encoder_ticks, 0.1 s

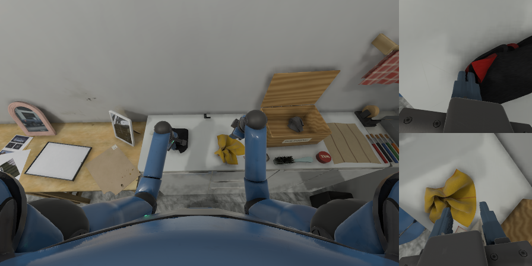R joints -3 6 123 5 -107 -55, 508 -176 190, 37 10 -92, 81 -51 27, 47. L joints -7 8 94 2 -96 67, 501 156 33, 9 -5 -99, 86 -50 10, 3. Torso joints 717. Base. Head 0 58. Camera 100 0 832, 53 0 -85, 0 -100 0
2016,2117,3443,2104,835,1423,47,1968,2135,3113,2070,958,2814,3,717,0,0,2048,2049,2707

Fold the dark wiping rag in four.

2019,2115,3448,2110,835,1421,47,1966,2140,3137,2070,930,2812,4,717,0,0,2048,2049,2707
